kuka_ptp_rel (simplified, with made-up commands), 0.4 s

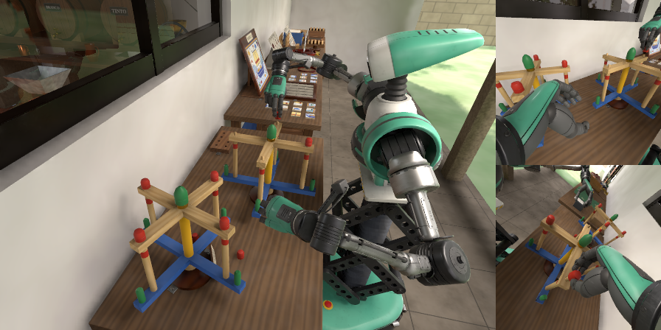R joints 108 53 -81 108 123 -72 -30, 416 -78 315, -3 2 -100, 5 100 2, 15, tips 15 32 124, 24 62 125, 6 63 125, -10 43 56, -22 41 51. L joints -26 51 61 110 118 -86 -11, 332 408 250, -1 -65 -76, -94 28 -22, 46, tips 15 -16 124, 21 -78 125, 4 -77 125, -13 -78 121, -28 -80 109. Torso joints 252. Base. Camera 317 978 774, 17 -81 -56, -98 -22 2

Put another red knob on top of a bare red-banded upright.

R: PTP_REL {A1 -0.18, A2 0.31, A3 0.02, A4 0.08, A5 -0.03, A6 -0.06, A7 -0.27}
R: GRIP(0.6)
L: PTP_REL {A1 0.01, A2 0.00, A3 0.00, A4 -0.06, A5 0.02, A6 -0.03, A7 -0.05}
L: GRIP(46.0)
